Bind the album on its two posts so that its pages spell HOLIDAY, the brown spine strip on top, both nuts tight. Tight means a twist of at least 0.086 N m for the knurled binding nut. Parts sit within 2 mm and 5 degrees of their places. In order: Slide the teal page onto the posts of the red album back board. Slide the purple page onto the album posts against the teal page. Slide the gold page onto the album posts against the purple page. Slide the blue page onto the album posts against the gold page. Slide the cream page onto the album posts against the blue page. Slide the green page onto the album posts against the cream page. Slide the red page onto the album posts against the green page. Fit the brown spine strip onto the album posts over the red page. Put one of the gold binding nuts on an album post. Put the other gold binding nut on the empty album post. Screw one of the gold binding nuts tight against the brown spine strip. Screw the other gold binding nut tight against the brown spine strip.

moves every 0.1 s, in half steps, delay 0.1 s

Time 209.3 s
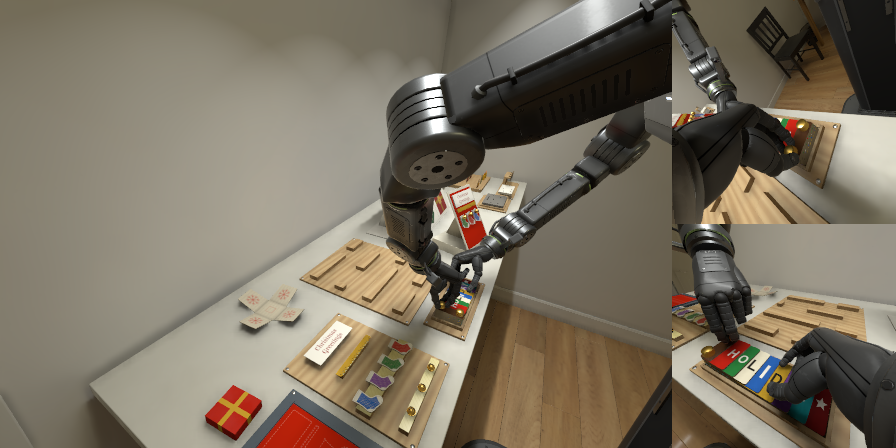C525 R581616411472576442409498541015t514520604i513558605m505536562r492534555l483533550e670535439 L563612390504600502404504473007t515474604i520453605m504455605r492466549l482467544e527513337

L498498497498540501500t498494498i500503499m500503499r500499500
L498500497498496501500t500501500i500501500m500501500r500500501l500501501
L498500497498450501500t501502500i500499500m500500499
L498500497500408500500t501502500i499499500m500499499
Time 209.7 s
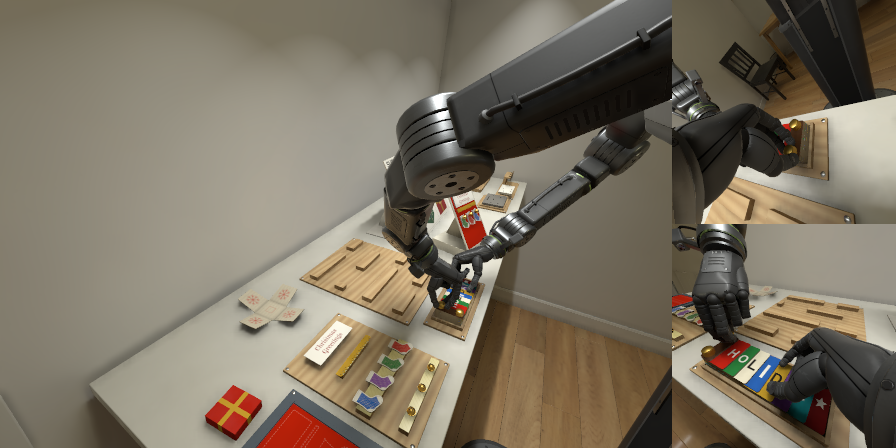C525 R581616411472576442409497541014t514521605i513558605m505536562r492534555l483533550e670536439 L563612390503600500400503492009t514475604i520452605m504454606r492466549l482467544e531518339

Rt487495499 L498500497501380502500t500502500i499498499m500499499
L502498499502364499500t500503500i500497500m500498500
L506496501502360496500i500497499m500498499e480436539
L503494501504358495500t500501500e495464537
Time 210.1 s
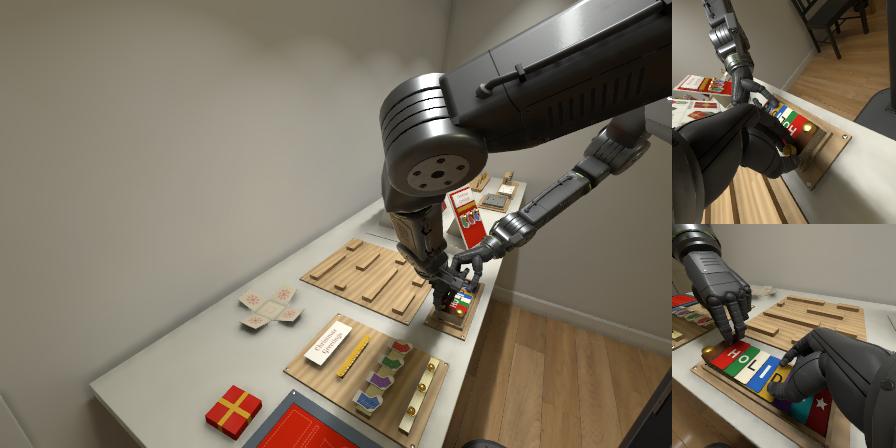C525 R581616411472576442409497541015t514520605i513558605m505536562r492534555l483533550e670535439 L563612390502600502432503427015t514477604i520449605m504451605r492466549l482467545e525513331

L495500496500360500500t498499500i500503500m501504500r499500506l500500505e506516491
L494502492498368504500t498498500i500502501m501503500e516570437
L496504486495398503500i500502501m501504500r500500505e524582427
L497502488497442502500t500499500i500504500m500505500e519556449
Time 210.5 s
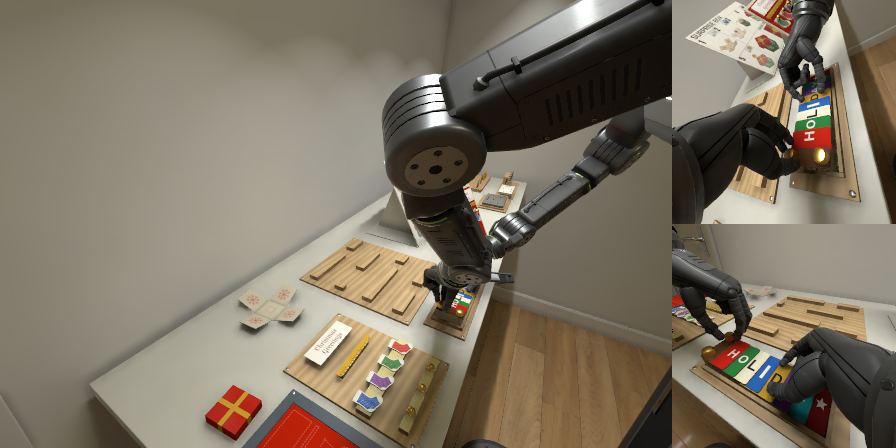C525 R581616411472576442409498541015t514520604i513558605m505536562r492534555l483533550e670535439 L563612391500600505510505401015t513479604i520450605m505452605r491467554l482468549e525513331

Rt488495499 Li500505500m500501500e511526476
L501502497t500498500i500501500m500502499
Lt500492498i499503498m500504497r500500499
Rt488496500 Lt501487497i499505497m500507496r500500498l501500498
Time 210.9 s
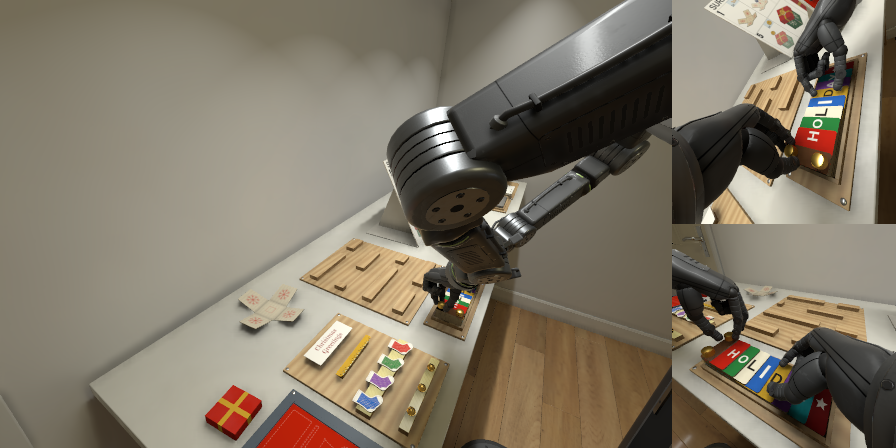C525 R581616411472576442409498541015t514520604i513558605m505536562r492534555l483533550e670536439 L562612390499600504526504404013t513477604i520451606m505452606r492467555l482467550e527520325

Lt501486496i499507497m499508496r500500497
L501500497500508500500t501489497
L501500497498524501500m499508496r500500498l501500498e493494490
L499500498498550501500r500500498e488488482
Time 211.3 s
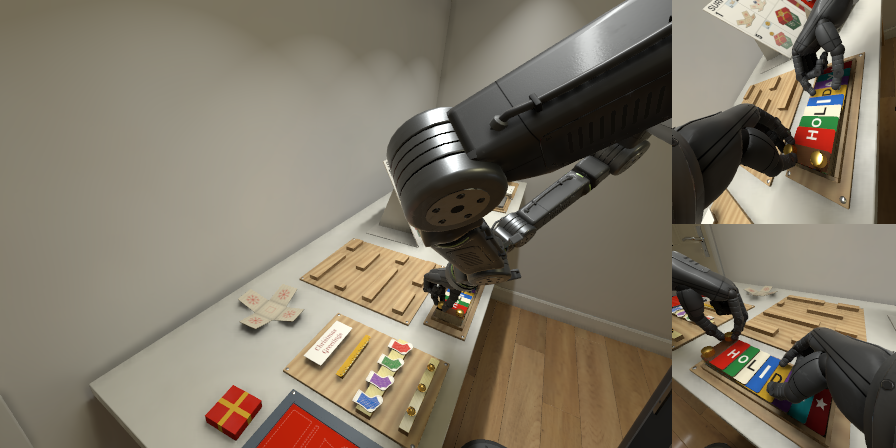C525 R581616411472576442409498541015t514520605i513558605m505536562r492534555l483533550e670535439 L562612390499600504523504403008t513473603i520452605m505453605r492467553l483467548e527520325

L499500498500580500500r500500498l500500498
L500498500502606499500r500500498l500500498
L500498500502624499500
L500498500500634500500i498506498r500500498l500499498
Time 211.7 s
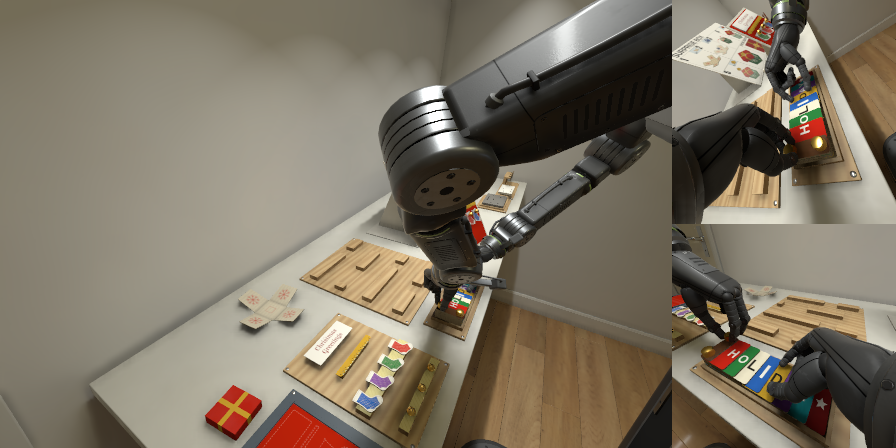C525 R581616411472576442409497541015t514520605i513558605m505536562r492534555l483533550e670535439 L562612390501600504472504404007t514473604i520452605m505454605r492467550l483467545e524516325

L500498500500636500500e512472573
L500496500498632501500e526504557
L499498498498626501500t498488496m500504498r499499499l500499499e536530541
L498498497497606502500e541540533
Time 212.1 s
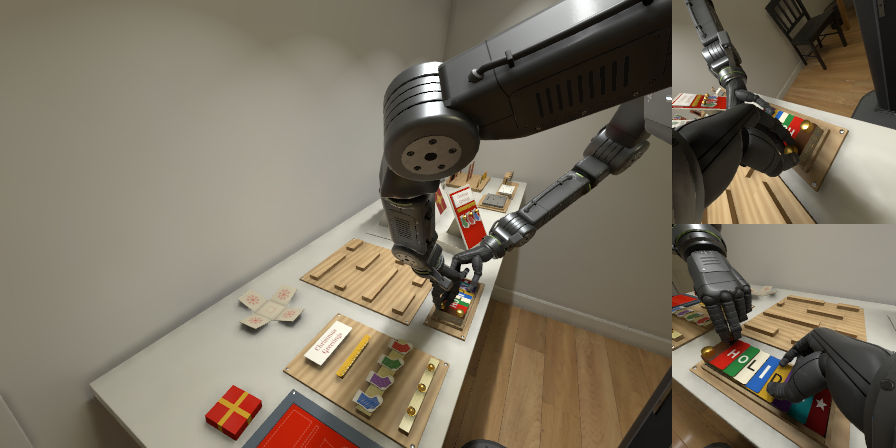C525 R581616411472576442409498541015t514520605i513558605m505536562r492534555l483533550e670535440 L563612390503600503410504456007t515474604i520453605m505455604r492467549l482466544e525511336

L498498497497580502500
L498498497498540501500t499494499i499503499m500503499e520524508
L499498498500496500500t501501500i500501500m500502499r501501500e499520477
L499500498500448500500t501502500i500499500m500501499e479512447
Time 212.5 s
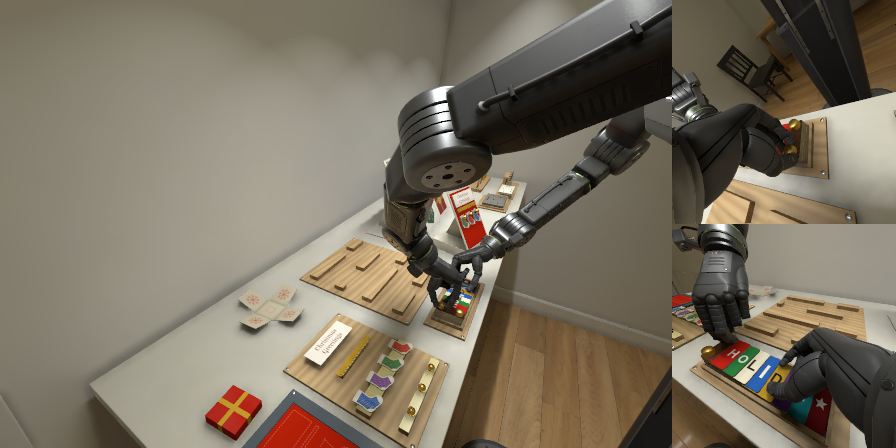C525 R581616411472576442409497541015t514520605i513558605m505536562r492534555l483533550e670535439 L562612390504600500400504498008t513473604i520452605m505453605r491466548l482466543e532516341

L498500497500406500500t501502500i500499500m500500499
L499500498500378500500t501502500i500498499m500499499
Rt488495499 L503498501502364499500t501503500i500498499m500498499
L506496501502360496500t500502500i500497499e478436536
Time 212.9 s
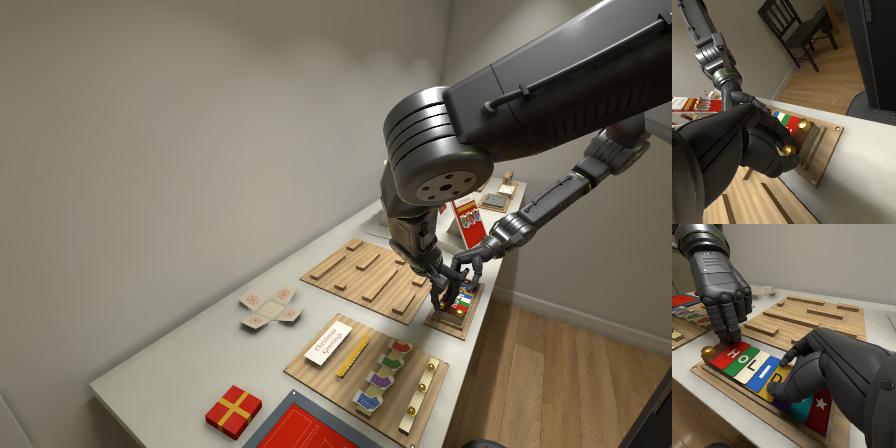C525 R581616411472576442409497541015t514520605i513558605m505536562r492534555l483533550e670535439 L562612390502600501418502443013t514476604i520450605m505451605r492467548l482466543e526516331

L503494501503358498500t500499500i500498500e493464533
L492500496500360500500t498499500i500502501m501503501r499499507l500502507e505520485
L493504490497368502500t498498500i500502501m501503501e518574433
L497504488495398503500i500503501m500503501e527582425
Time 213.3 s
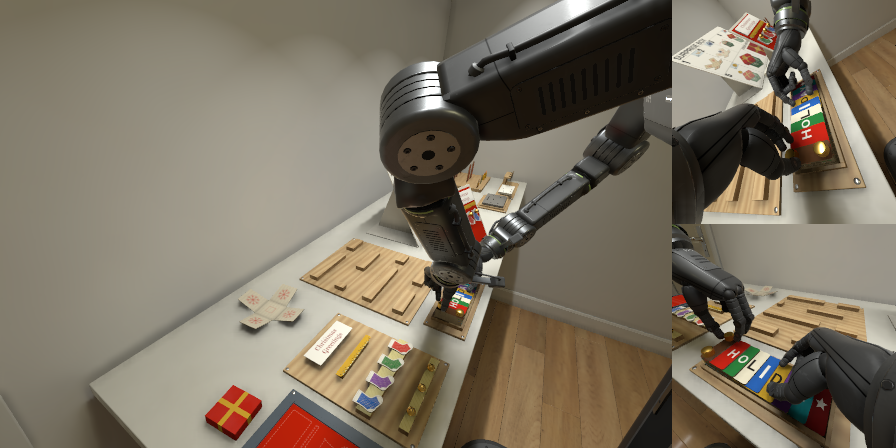C525 R581616411472576442409498541015t514520604i513558605m505536562r492534555l483533550e670536439 L563612391502600505491505401017t513479604i520449605m505451605r492467552l482467546e524511333

L497502488495442503500i500505500m500505500e522556450
Li500506500m500501500r500500501
Rt489496500 Lt500498500i500502500m500502499
L501502497500508500500t501493498i499504498m499504497r500500499
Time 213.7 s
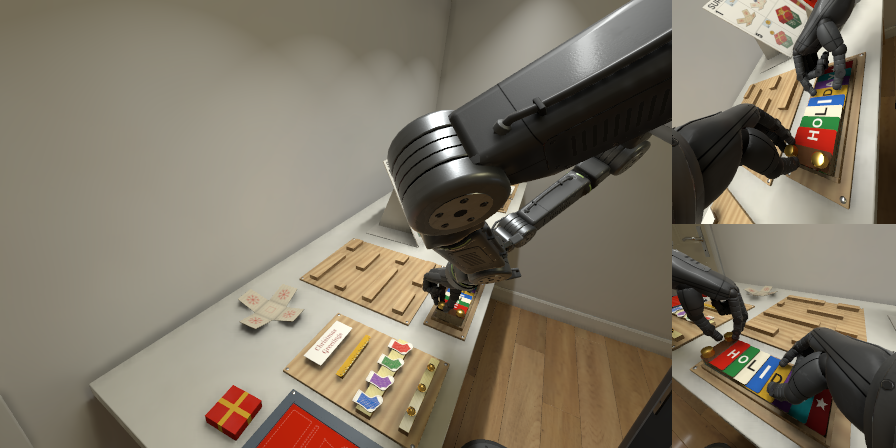C525 R581616411472576442409497541015t514520604i513558605m505536562r492534555l483533550e670536439 L562612390499600503526503403013t513478604i521452606m506452606r492466555l482468550e527521324

L501500497500522500500t501487497i498506497m499507496r500500497l501500498e493494493
L501500497500550500500t501486496i498507497m499508496
L499500498500580500500i498507497
Rt488497499 L499498498500608500500i498508497m500508497r500500498l501500498
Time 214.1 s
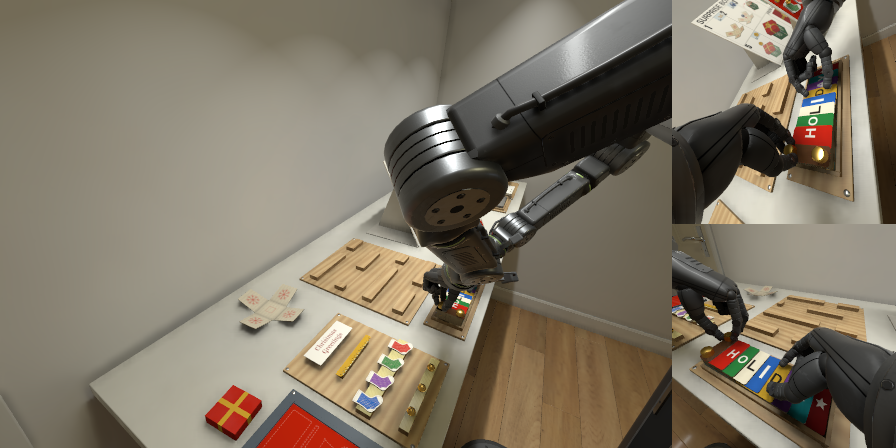C525 R581616411472576442409498541015t514520604i513558605m505536562r492534555l483533550e670536440 L562612390500600503507503400007t514473604i520452605m504454605r492466553l483468548e526520323

L500498500500626500500m500507497r500500498
L499498498500634500500t499488496r500500498l500500498
L499498498500636500500m500506497r500500498l500500498e514480561
L499498498500632500500e527512545
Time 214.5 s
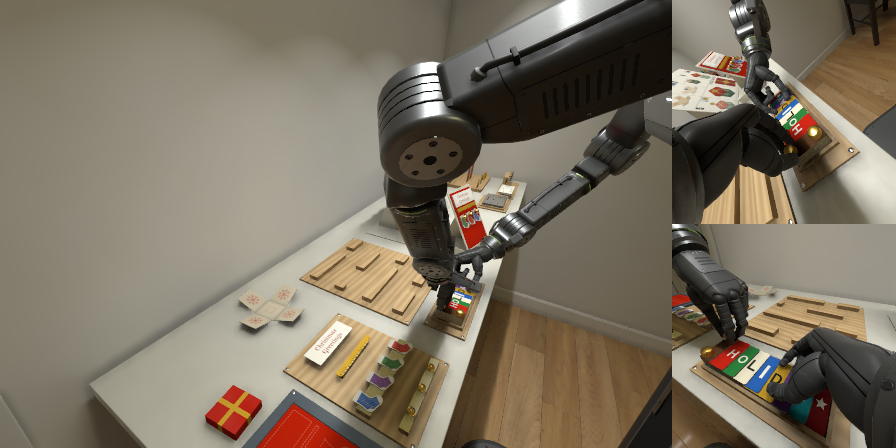C525 R581616411472576442409498541015t514520604i513558605m505536562r492534555l483533550e670536440 L563612390502600503435504424007t514474604i519453605m504455605r492466551l483468546e523511332

L497498499498626501500r500500498l500499498e538536535
L496498498498606501500e541542530
L496498498498578501500e536534526
L498498497498538501500t499494499i500504499m500503499e520524508
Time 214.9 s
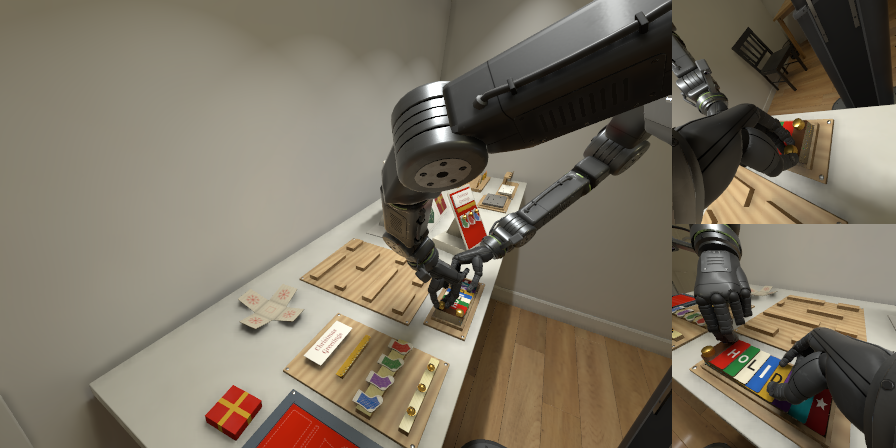C525 R581616411472576442409497541015t514520604i513558605m505536562r492534555l483533550e670536439 L562612390504600501401504487007t514473604i519452605m505454605r492466549l482467544e529515339

Rt488497500 L498500497498496501500t500501500i500501500m500501500r500500501l500501501e500518478
L498500497498450501500t500502500i500499500m500500499e480508448
Rt488497500 L498500497501408502500t500502500m500499500
L498500497501378502500t500502500i499498499m500499499
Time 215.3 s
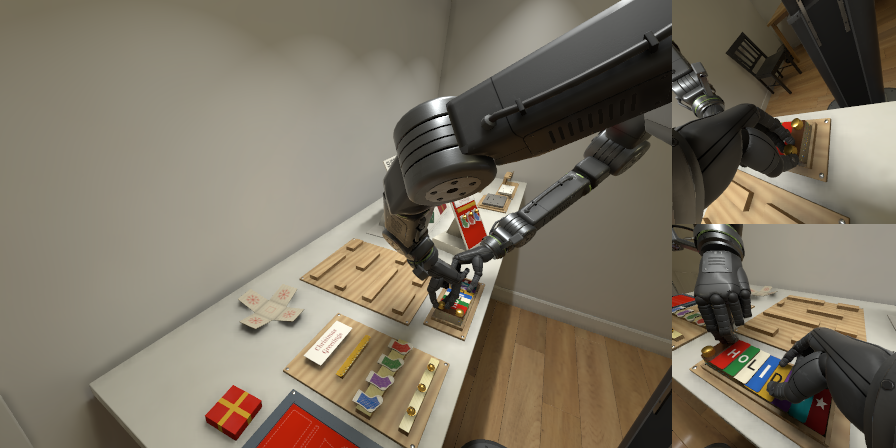C525 R581616411472576442409497541014t514521604i513558605m505536562r492534555l483533550e670536439 L562612390503600500402503479011t514475604i520451606m505452606r492466549l482467545e530519336

L504498499502364499500t500503500i499498499m500499499
L506496501504358495500i499497499m500498499e478426550
L503496501504358495500t500501500i500497500e495452551
L491500494500360500500t499498500i501503500m500499500r500500506l500500505e504510499
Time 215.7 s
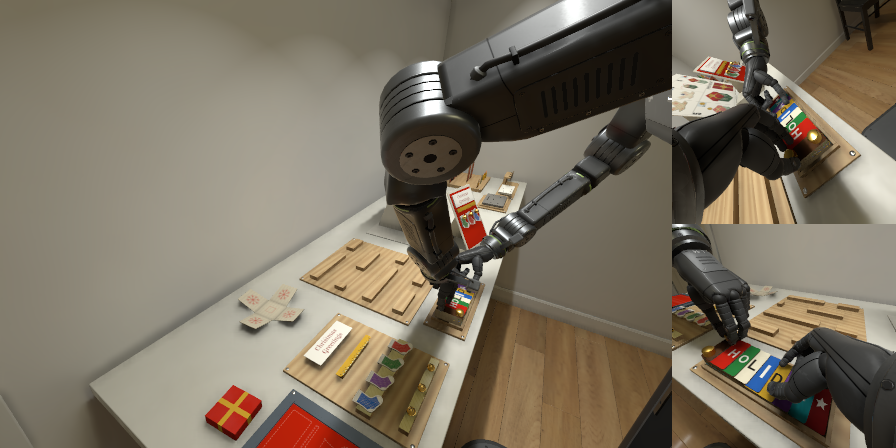C525 R581616411472577442409498541014t514520605i513558605m505536562r492534555l483533550e670535440 L564612391504600504450506414019t513480604i519448605m505450605r492466550l482468545e524511333

L492502491495368503500t499498500i501503500e515566442
L496504486495398503500i501504500m500499500e520578429
L496504486495442503500i500504500e517554450
Rt488496499
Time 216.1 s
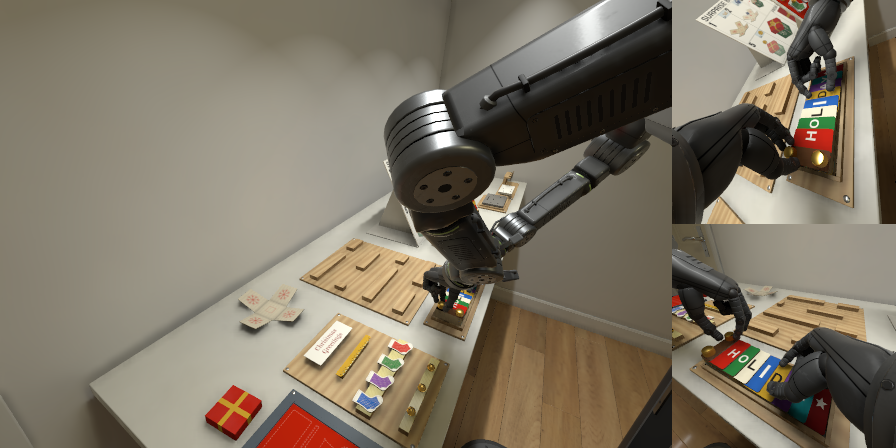C525 R581616411472576442409498541014t514521605i513558605m505536562r492534555l483533550e670536440 L562612390500600504521504402016t513479604i520451605m505449605r492466555l482468550e526517328

L499500498500494500500t500497500i499500500m500501500
Lt501493499i499503499m500503499r500500499l501499499
Lt501488497i499505498m500505498r500500497l501500498
Rt488496500 Lt501486496i499507497m500506497l501500498
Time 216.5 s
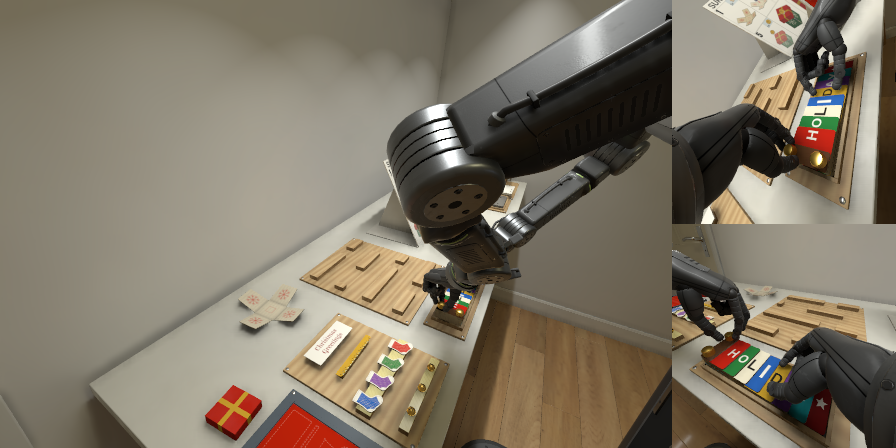C525 R581616411472576442409498541015t514520604i513558605m505536562r492534555l483533550e670536439 L562612390499600503526503404012t513474604i520451605m505450605r492466555l482467549e527520326

Lt501491497m500504498l500500498
L499500498500504500500t500493498i498506498m500504499r500500498l500500498
L500500500500518500500t500494499r500500498e497500488
L499500498500540500500r500500498l501499498e492498474
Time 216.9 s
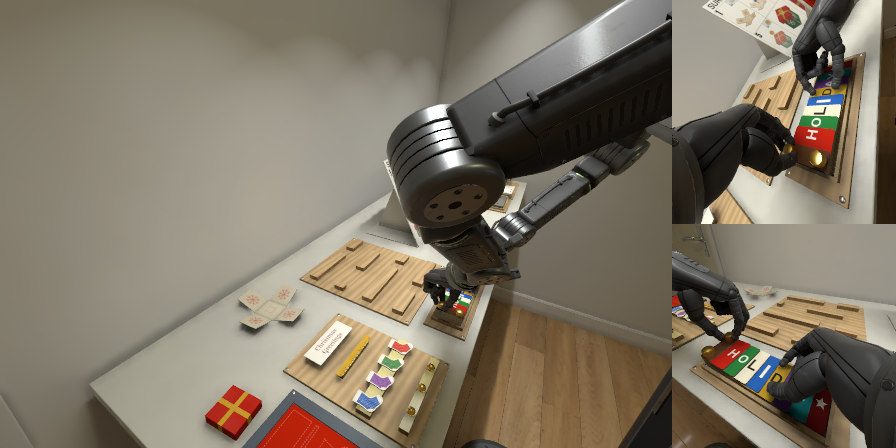C525 R581616411472576442409498541014t514520605i513558605m505536562r492534555l483533550e670536440 L562612390500600503524503403009t513472603i520451605m505451604r492467552l482467547e527520326

L499500498500572500500t501491497m500504498r500500498e486486478
L499500498500600500500t501489496i499506498m500504498r500500498l500500498
Rt488495499 L500498500502622499500t500489496i499507497m500505498r500500498l500500498
L500498500502632499500r500499498
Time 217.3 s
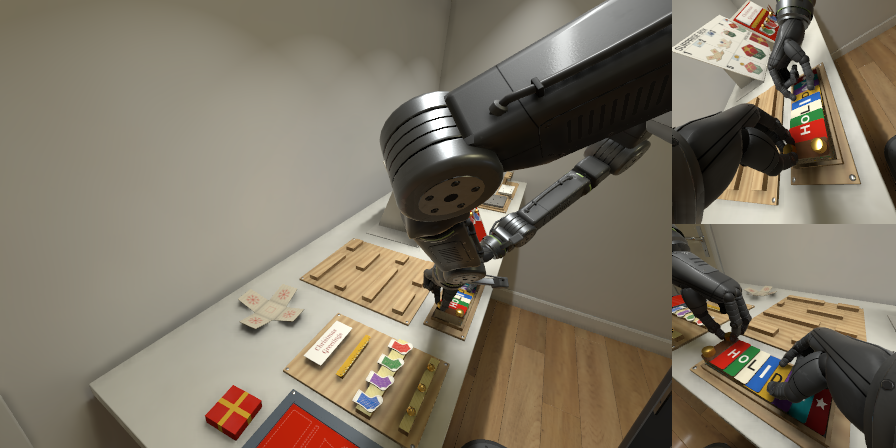C525 R581616411472576442409498541014t514521605i513558605m505536562r492534555l483533550e670535439 L562612390501600503478503403008t514472603i520452605m505452604r492467550l482467545e525517324

L500498500500636500500i499507498l500499499e509460583
L500498500500634500500t500488496i499506498e524490568
L499498498498628501500e533518550
L498498497498614501500m500502499r499499499l500499499e539536537
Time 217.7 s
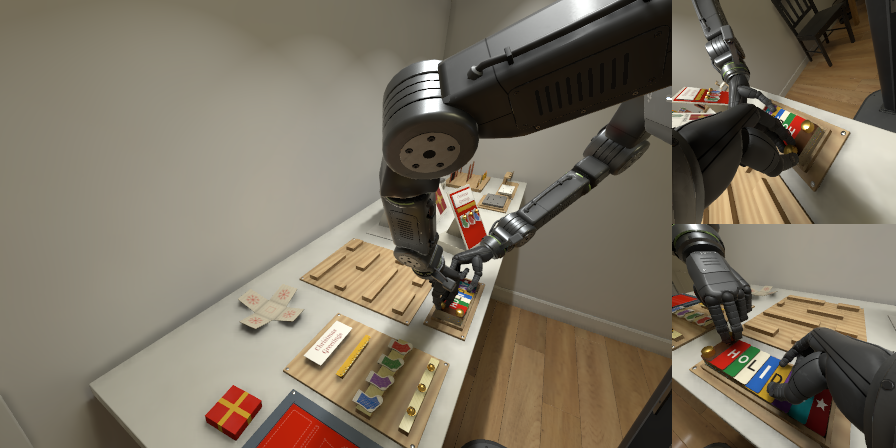C525 R581616411472576442409498541015t514520604i513558605m505536562r492534555l483533550e670535439 L562612390504600503413505451008t514473604i520453605m505453604r492466548l482466543e525510336

L498498497497588502500e538534528
Rt488496500 L498498497498554501500t499492498i499504499m500502499
L499498498498508501500t500499500i500501500m500502500r501500501l500501501e507520486
L499500498500464500500t500502500i500500499m500501499r501501501e487520448
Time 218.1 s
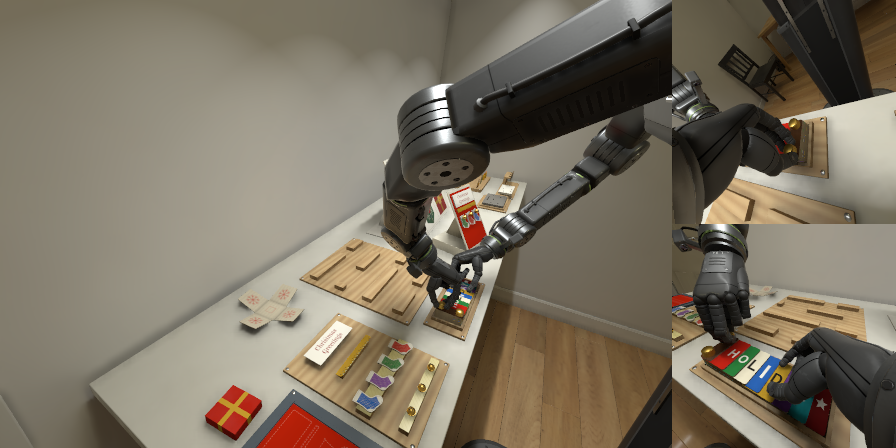C525 R581616411472576442409497541015t514520604i513558605m505536562r492534555l483533550e670536439 L562612390504600500400504498008t514472604i520452605m505451605r491465547l482465543e531516342

L498500497501418502500t500502500i500499499m500500499
L498500497501386502500t500502500i500498500m500499499
L503498501500366500500t501503500i500498500m500498500
L507496503502360496500t501502500i499498500e473432532
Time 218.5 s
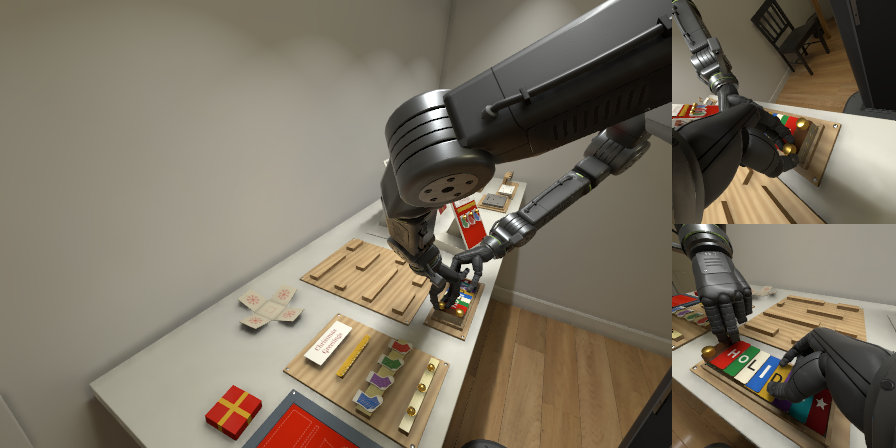C525 R581616411472576442409497541014t514520605i513558605m505536562r492534555l483533550e670535439 L562613390502600501414502449013t514475604i521449605m505449605r492466548l482466544e527517331

L506494501504358495500t501500500e490446550
L495498496502360499500t498500501i499503501m500503501r499500507l501501506e502494511
L492502491497366502500i500504500e512554453
Rt488496499 L494504487495386503500i500505500m500504500l500501505e521582426
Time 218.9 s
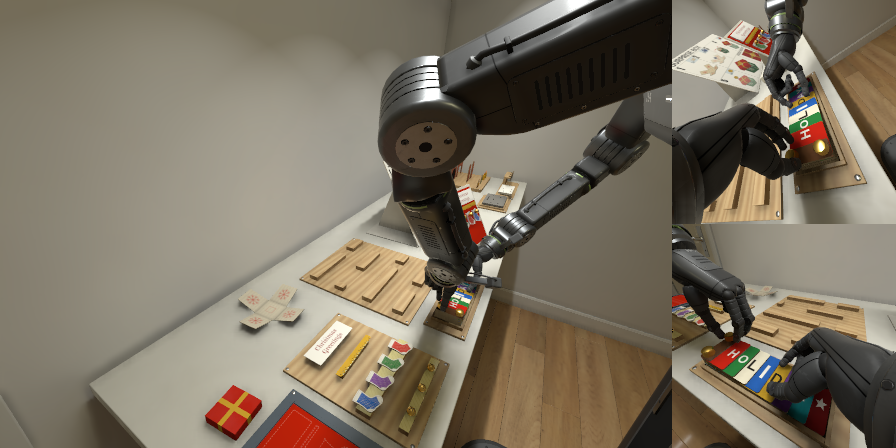C525 R581616411472576442409498541015t514520605i513558605m505536562r492534555l483533550e670535440 L563612391502600505485506401018t513480605i520449606m505450605r492466552l482467547e524509335

L496504486495428503500i500506500m500505500r500500502e520564444
Li500505500m500505500e513532472
Lt500495499i499502499m500502499
L501502497500504500500t501490498i498504498m499504497r500500499l500500499
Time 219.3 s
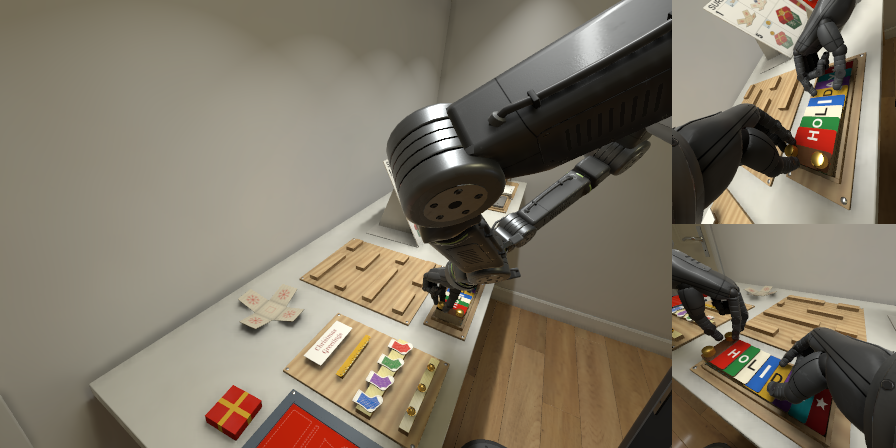C525 R581616411472576442409497541015t514520604i513558605m505536562r492534555l483533550e670536439 L562612390499600503526504403013t512478605i521453607m506453607r492466555l482468550e527520326

L501502494500518500500t501486496i498506497m499505496r500500497l501500498e494496492
L499500496500540500500t502485495i498508496m499507496
L499500498500572500500l501499498
Rt488496500 L500500500500600500500t501488496r500500498l501500498
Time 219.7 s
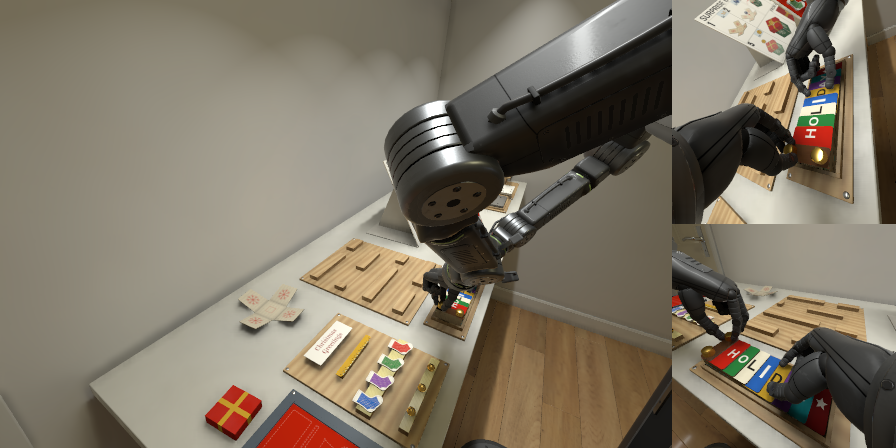C525 R581616411472576442409497541015t514520604i513558605m505536562r492534555l483533550e670536439 L562612390500600504511504401007t513473604i520452605m505453605r492466553l482467548e526519325

L500498500500622500500r500500498
L499498498500632500500t499488496r500500498l500500498
L499498498500636500500t499487496m500505498r500500498l500500498e510480551
L499498498500634500500e523506545
